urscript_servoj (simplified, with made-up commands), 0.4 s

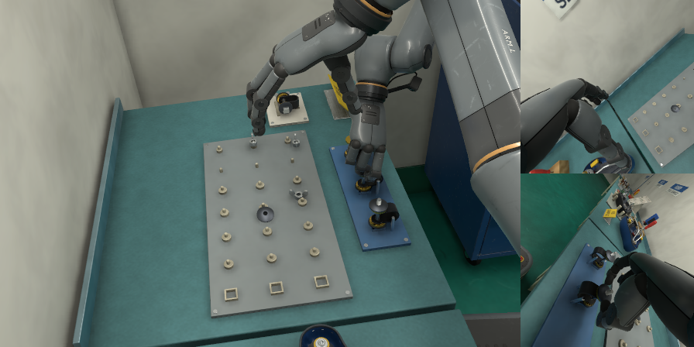R joints 13 73 -56 131 59 -30 -37, 388 -134 56, 24 5 -97, 5 100 7, 15, tips 17 24 108, 26 67 109, 6 44 66, -13 41 58. L joints 53 54 -40 137 49 -104 75, 497 92 369, 0 0 -100, -100 0 0, 96, tips 17 13 122, 29 -106 123, 6 -107 125, -18 -107 121. Torso joints 743. Camera 516 642 753, 7 -75 -66, -100 -1 -8
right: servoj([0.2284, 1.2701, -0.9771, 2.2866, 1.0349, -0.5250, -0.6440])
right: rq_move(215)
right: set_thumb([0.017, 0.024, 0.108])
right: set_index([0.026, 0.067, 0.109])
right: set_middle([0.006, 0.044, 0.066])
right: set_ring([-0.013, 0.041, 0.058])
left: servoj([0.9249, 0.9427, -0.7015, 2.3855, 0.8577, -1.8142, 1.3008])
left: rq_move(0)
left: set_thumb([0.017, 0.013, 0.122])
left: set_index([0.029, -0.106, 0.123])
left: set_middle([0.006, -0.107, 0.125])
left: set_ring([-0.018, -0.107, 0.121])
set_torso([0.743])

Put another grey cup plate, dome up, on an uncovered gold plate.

right: servoj([0.2288, 1.2694, -0.9777, 2.2854, 1.0364, -0.5251, -0.6446])
right: rq_move(209)
right: set_thumb([0.017, 0.022, 0.108])
right: set_index([0.026, 0.069, 0.109])
right: set_middle([0.006, 0.043, 0.066])
